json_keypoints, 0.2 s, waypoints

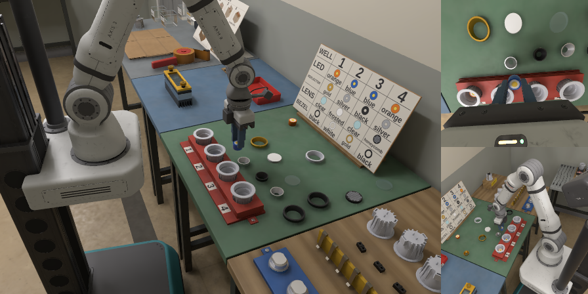R 460 -24 104, 1 1 -100, 19 -98 -1, 28. Base. Camera 208 -900 727, 18 80 -58, 98 -22 1
{"arm": {"points": [458.9, -24.6, 224.5, 455.3, 0.0, 104.6, 464.5, -47.6, 104.3]}, "base": [0.0, 0.0, 0.000]}

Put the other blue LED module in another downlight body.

{"arm": {"points": [429.2, -66.5, 224.3, 425.8, -45.0, 104.3, 434.1, -87.7, 104.3]}}
